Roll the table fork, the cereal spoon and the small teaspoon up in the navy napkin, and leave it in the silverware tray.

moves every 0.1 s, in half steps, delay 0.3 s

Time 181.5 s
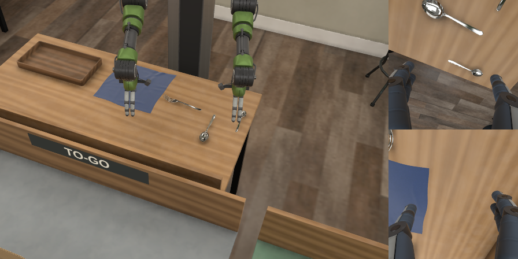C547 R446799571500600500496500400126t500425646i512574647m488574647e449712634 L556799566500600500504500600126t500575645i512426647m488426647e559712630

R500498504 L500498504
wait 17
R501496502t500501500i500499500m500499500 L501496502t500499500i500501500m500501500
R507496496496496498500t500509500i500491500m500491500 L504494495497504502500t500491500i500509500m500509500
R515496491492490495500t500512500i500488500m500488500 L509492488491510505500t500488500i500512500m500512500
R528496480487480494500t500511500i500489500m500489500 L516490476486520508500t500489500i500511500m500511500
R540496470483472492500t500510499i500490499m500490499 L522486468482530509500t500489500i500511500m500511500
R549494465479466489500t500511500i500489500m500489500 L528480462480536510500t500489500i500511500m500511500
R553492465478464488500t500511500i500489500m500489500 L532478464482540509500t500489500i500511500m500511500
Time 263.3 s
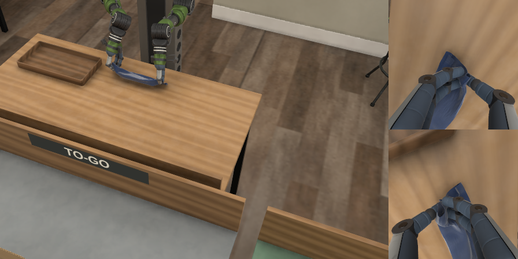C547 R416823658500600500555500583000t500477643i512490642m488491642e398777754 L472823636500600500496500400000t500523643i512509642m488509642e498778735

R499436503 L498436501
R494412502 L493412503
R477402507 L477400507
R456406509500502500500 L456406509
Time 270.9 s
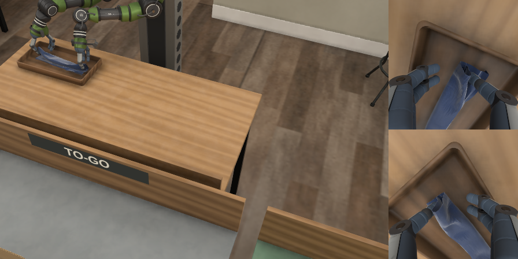C547 R318824690500600500579500561045t500468646i512531647m488531647e390778765 L374825666500600500492500400046t500532646i512469647m488469647e457769713

R482418525499514498500 L512420502500502500500
R471440536502528499500 L527422502500508500500
R462458544502538499500 L548432502500516500500
R457472548502542499500 L572448503500526500500
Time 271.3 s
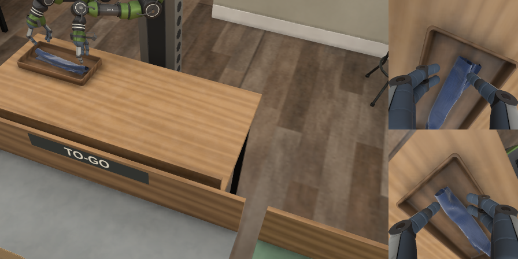C547 R317809691500600499580501559045t500468646i512531647m488531647e388778763 L374814666500600500492500400046t500532646i512469647m488469647e456769713

R454476551500544500500 L588462503500532500500
R452478552501544502500 L595472504500534500500
R458480550501540502500 L586476504500530500500
R465486540501532502500 L566482503500524500500
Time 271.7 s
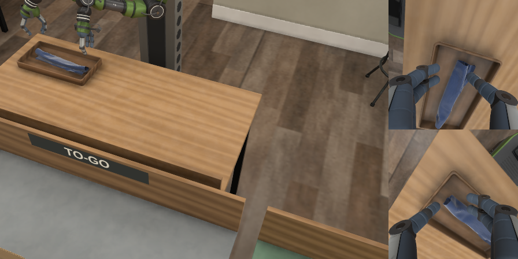C547 R310802699501600500592499540045t500468646i512531647m488531647e385778761 L383803667500600500481500402046t500532646i512469647m488469647e462771714

R476490527500522500500 L542488502500516500500
R488494513 L522494502
hold
hold
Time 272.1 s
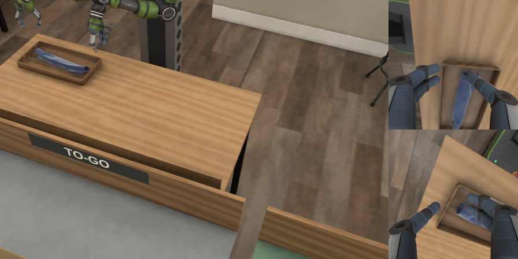C547 R302799707500600499598500518045t500468646i512531647m488531647e382777760 L397799667500600500464500407046t500532646i512469647m488469647e475776717

hold
hold
hold
hold
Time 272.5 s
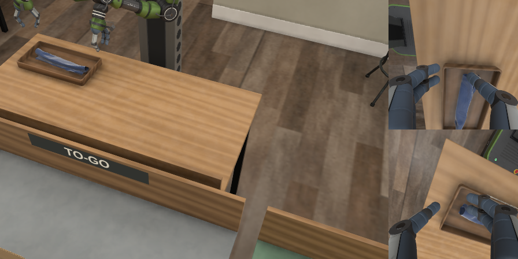C547 R301798708500600499599500515045t500468646i512531647m488531647e381777759 L399798667500600500462500407046t500532646i512469647m488469647e477776718

hold
hold
hold
hold
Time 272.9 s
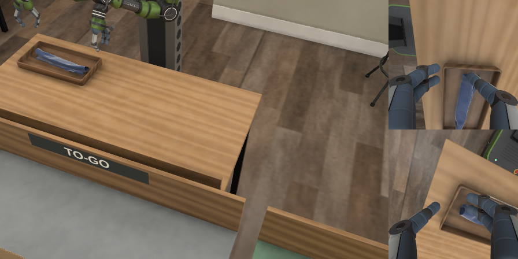C547 R301798708500600499599500515045t500468646i512531647m488531647e381777759 L399798667500600500462500407046t500532646i512469647m488469647e477776718

hold
hold
hold
hold
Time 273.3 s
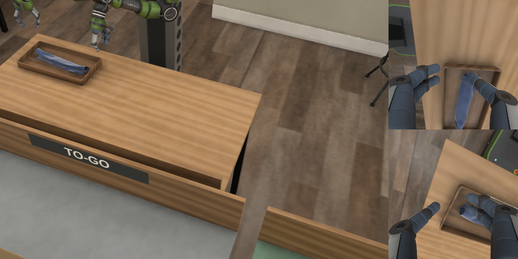C547 R301798708500600499599500515045t500468646i512531647m488531647e381777759 L399798667500600500462500407046t500532646i512469647m488469647e477776718

done
